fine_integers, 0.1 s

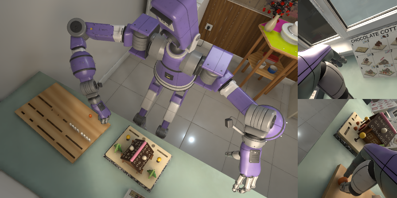R 399 -205 39, 21 -3 -98, 13 99 0, 4, tips 15 32 125, 16 60 127, 6 43 74, -10 40 66. L 463 399 396, 0 0 -100, -86 -50 0, 96, tips 15 12 123, 21 -106 124, 4 -106 125, -13 -107 122. Base. Camera 802 145 1057, -55 -16 -82, -47 87 14
39873,-20490,3873,1916,29257,-256,427,1490,3231,12489,1574,5975,12661,645,4343,7426,-994,3995,6574,46313,39918,39588,27215,-15667,50,9600,1506,1203,12307,2107,-10567,12423,400,-10621,12530,-1251,-10691,12154,0,0,0

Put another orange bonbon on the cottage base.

39879,-20504,3848,1917,29258,-256,43,1593,4547,12043,1775,4718,12105,645,4343,7128,-994,3995,6274,46319,39919,39585,27217,-15665,47,9600,1506,1203,12307,2108,-10567,12423,400,-10621,12530,-1251,-10691,12154,0,0,0
